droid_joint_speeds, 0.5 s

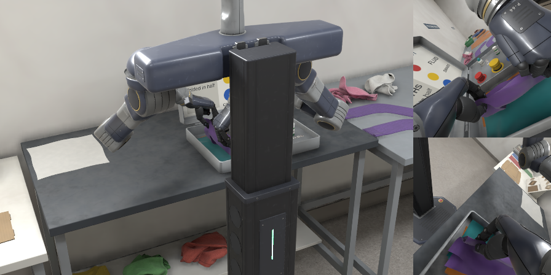R joints 71 43 -95 120 65 -90 -44, 306 -134 71, 0 -19 -98, -2 98 -19, 0, tips 16 37 125, 24 49 125, 8 49 127, -10 43 56, -22 42 51. L joints 9 51 -66 72 77 -59 -44, 465 -129 77, 0 -19 -98, -3 98 -19, 0, tips 15 -45 122, 23 -56 125, 6 -58 123, -11 -43 56, -22 -42 51. Torso joints 636. Base. Camera -1145 629 924, 81 -38 -45, -44 -90 -3

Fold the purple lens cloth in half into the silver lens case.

[-0.19, 0.00, -0.04, -0.03, -0.16, -0.02, 0.14, 1.00, 0.000, 0.000, 0.000, 0.000, 0.000, 0.000, 0.000, 0.000, 0.000, 0.000, 0.000, 0.000, 0.000, 0.000, 0.000, 0.12, -0.15, 0.02, 0.02, 0.06, 0.06, -0.20, 0.99, 0.001, -0.003, 0.000, 0.000, 0.000, 0.000, 0.000, 0.000, 0.000, 0.000, 0.000, 0.000, 0.000, 0.000, 0.000, 0.000, 0.000, 0.000, 0.000]
